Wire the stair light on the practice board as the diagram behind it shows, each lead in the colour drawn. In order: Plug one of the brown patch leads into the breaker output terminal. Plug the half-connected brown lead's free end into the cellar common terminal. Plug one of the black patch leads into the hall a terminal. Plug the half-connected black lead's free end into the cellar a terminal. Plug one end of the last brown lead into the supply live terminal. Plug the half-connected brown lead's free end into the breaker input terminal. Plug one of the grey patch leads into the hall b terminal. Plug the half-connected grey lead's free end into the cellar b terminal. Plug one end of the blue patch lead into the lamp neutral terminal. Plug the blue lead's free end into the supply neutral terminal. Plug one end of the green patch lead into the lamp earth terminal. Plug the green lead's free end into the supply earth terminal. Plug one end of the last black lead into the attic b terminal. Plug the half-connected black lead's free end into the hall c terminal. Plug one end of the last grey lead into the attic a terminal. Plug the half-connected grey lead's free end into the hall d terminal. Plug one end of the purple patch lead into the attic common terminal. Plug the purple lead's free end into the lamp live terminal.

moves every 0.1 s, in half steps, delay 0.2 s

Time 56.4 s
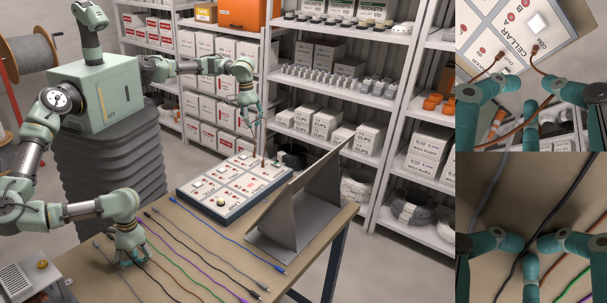C530 R426713439500600500572500569013t500484632i512508632m488507632e359645418 L526661584515597482441523578027t500522646i518489646m482489646e483619654

Rt500504500i496497500m504498500 L498434500
Rt500505500i496497500m504497500 L498466500
Rt500505500i496497500m504497500 L498484500
Rt500505500i496497500m504497500
Rt500501499i498499499m502499499
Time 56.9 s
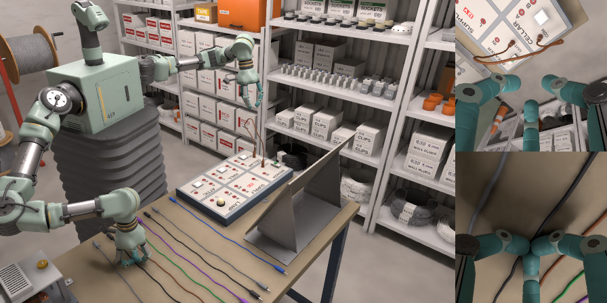C530 R426713439500600500572500569002t500490633i508504633m494504633e359645418 L526641584515597482441523578028t500522646i518489646m481489647e486611652

Rt500504497i495497496m505497496
Rt500507495i492495493m508495493
Rt500508495i491495493m510494493
hold
hold
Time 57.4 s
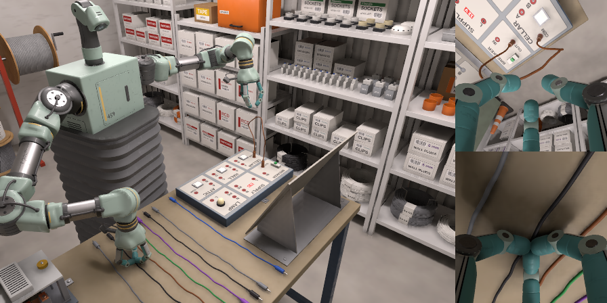C530 R426713439500600500572500569000t500490633i507504633m494504633e359644418 L526641584515597482441523578028t500522646i518489646m481489647e486611651

hold
hold
hold
hold
hold
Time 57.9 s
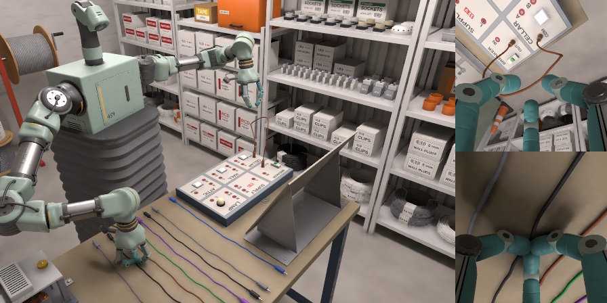C530 R426713439500600500572500569000t500491633i507504633m494504633e359644418 L526641584515597482441523578028t500522646i518489646m481489647e486611651

R496496502 Lt500503500i503499500m498498499
R498484500500498502500 Lt500511500i510495500m490494499
R502456496496488502500 Lm491494500
R509424490488476503500
R517390481480454507500
